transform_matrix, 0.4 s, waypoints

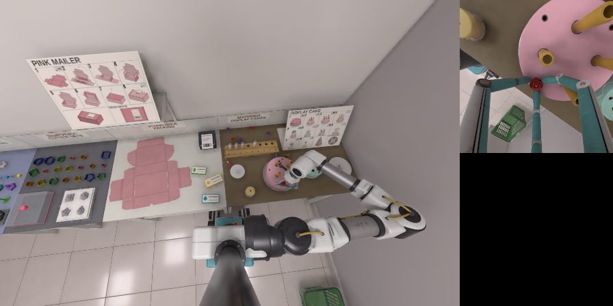R 299 -343 96, 0 0 -100, 25 -97 0, 26, tips 0 -21 198, 17 10 199, -15 9 198. Base. Camera 45 -12 1111, 42 -1 -91, -3 -100 -1
matrix: 0.968 0.252 -0.002 0.299 0.252 -0.968 -0.002 -0.343 -0.003 0.002 -1.000 0.096; gripper: 0.026; thumb: 0.000 -0.021 0.198; index: 0.017 0.010 0.199; middle: -0.015 0.009 0.198
base: 0.000 0.000 0.000

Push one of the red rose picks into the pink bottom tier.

matrix: 0.968 0.252 -0.002 0.299 0.252 -0.968 -0.002 -0.343 -0.002 0.002 -1.000 0.096; gripper: 0.035; thumb: 0.000 -0.024 0.199; index: 0.022 0.012 0.199; middle: -0.021 0.013 0.199
